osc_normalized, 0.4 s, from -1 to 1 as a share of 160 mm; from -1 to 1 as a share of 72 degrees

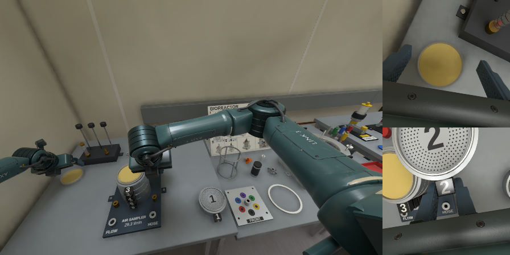R 454 -25 178, 38 -6 -92, -16 -99 -1, 25. L 707 351 61, 55 2 -83, 5 -100 1, 100. Base. Camera 113 -30 571, 78 -28 -56, -34 -94 0

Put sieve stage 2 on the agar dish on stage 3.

[0.000, 0.000, 0.000, 0.000, 0.000, 0.000, 0.72, 0.005, 0.010, -0.011, 0.000, 0.000, 0.000, -0.82, 0.000, 0.000, 0.000]
